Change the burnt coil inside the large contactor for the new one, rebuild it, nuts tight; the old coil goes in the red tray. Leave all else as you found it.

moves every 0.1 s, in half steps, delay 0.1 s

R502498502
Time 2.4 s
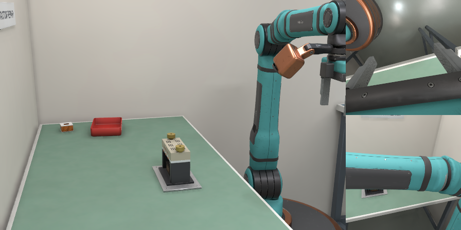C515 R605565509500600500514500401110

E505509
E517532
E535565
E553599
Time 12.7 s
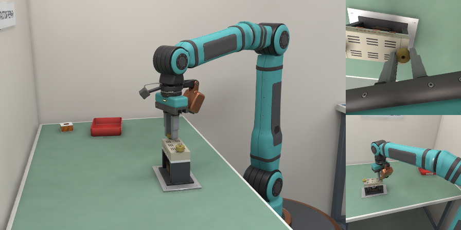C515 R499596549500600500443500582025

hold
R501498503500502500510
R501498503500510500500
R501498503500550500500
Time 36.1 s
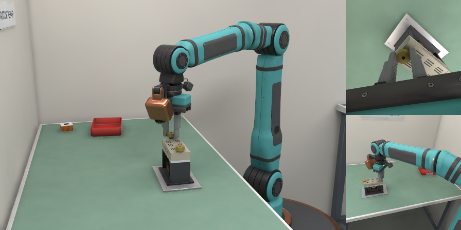C515 R498595549500600500597500476025

R503496504500350500500
R502496502500350500500
R503496503500350500500
R503496504500350500500
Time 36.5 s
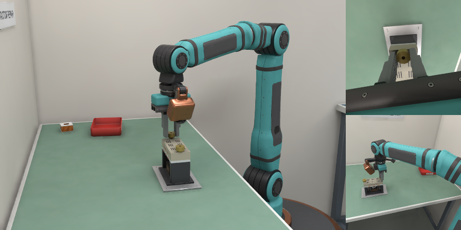C515 R498595549500600500584500555025

R503496503502350501500
R503494503501350502500
R504492503501350502500
R503492503500350500500
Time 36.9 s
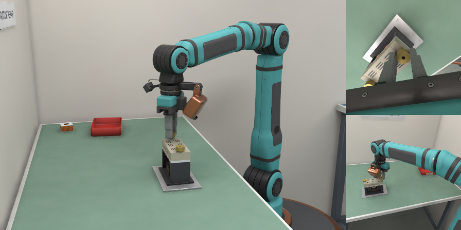C515 R498595549500600500517500599025

R502492504500358500500
R502494502500396500500
R503496503500440500500
hold
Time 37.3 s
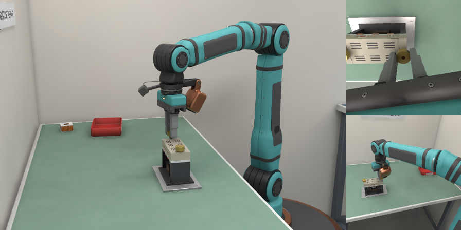C515 R498594549500600500448500586025

hold
hold
hold
R502482504501504498500
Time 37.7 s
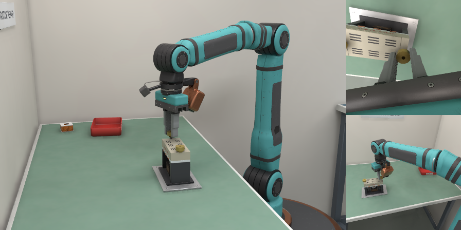C515 R498594549500600500443500582025

R498468506501512498500
R486462513500538500500
R475466519500570500500
R461476530500604500500
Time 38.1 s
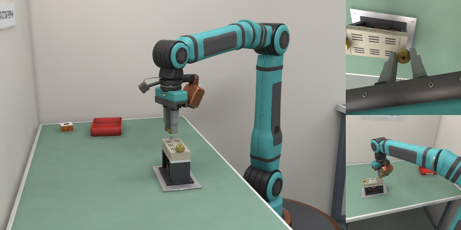C515 R497590550500600500452500588025

R452482537500626500500
R445490542500640500500
R445494542500644502500
R445500542500648502500
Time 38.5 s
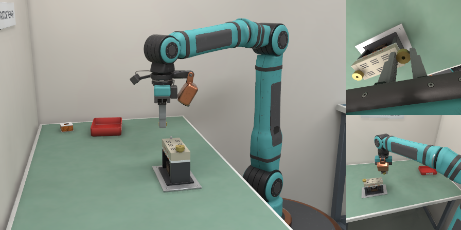C515 R490588555500600500518500598025

R447508540501648502500
R451522540498648501500
R456536534498648501500
R463548530499648502500
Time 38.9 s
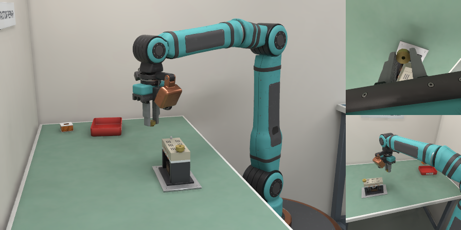C515 R481590562500600500584500554025

R470556523500648500500
R478562519500648500500
R485566515500648500500
R490566512500648502500
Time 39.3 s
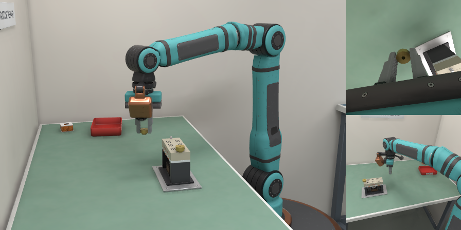C515 R476600565500600500597500476025

R493566509499646503500
R495566508498636501500
R497564506499622501500
R500560503500588500500
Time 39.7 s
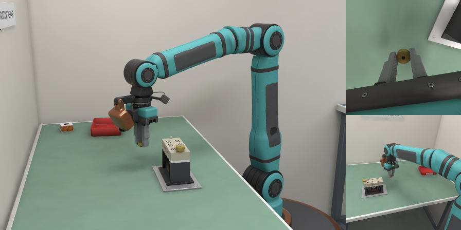C515 R474611566500600500551500414025

R501556503500554500500
R502546501
R501536502500510500500
R502520500
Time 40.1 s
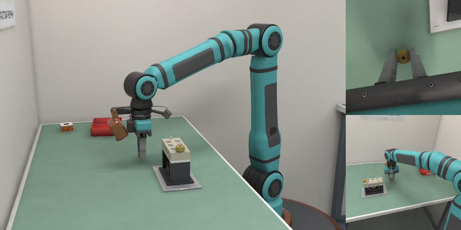C515 R474620566500600500523500403025

R502510502
hold
hold
hold
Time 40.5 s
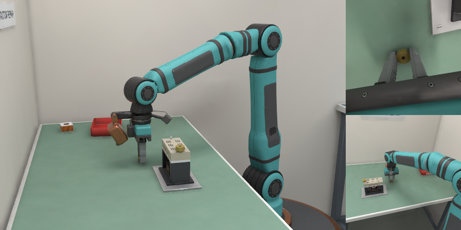C515 R474622566500600500522500402025

R502496500500500500516
hold
hold
R502498502
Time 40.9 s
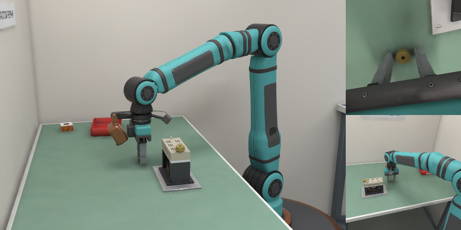C515 R474622566500600500522500402041

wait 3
R502472502500502500500
R502444500500508500500
R504406499500532500500
R507382495500560500500
